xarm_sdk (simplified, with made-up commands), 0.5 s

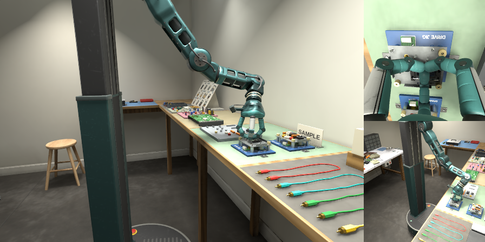R 474 -65 26, -10 -10 -99, 32 94 -13, 1, tips 0 -8 137, 8 4 137, -9 5 137. Base. Camera 154 -867 277, 5 98 -20, 100 -6 -2
arm.set_servo_cartesian([473.8, -64.6, 25.8, -172.5, -3.5, 161.0])
arm.set_gripper_position(7)
arm.move_thumb(0.0, -7.8, 136.7)
arm.move_index(7.6, 4.4, 136.9)
arm.move_middle(-8.8, 5.1, 136.6)
base.move(0.0, 0.0, 0.0)

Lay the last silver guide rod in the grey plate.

arm.set_servo_cartesian([473.4, -60.6, 22.7, -174.8, -5.1, 161.1])
arm.set_gripper_position(0)
arm.move_thumb(0.0, -3.8, 133.9)
arm.move_index(2.7, 1.4, 133.1)
arm.move_middle(-3.3, 2.4, 133.0)
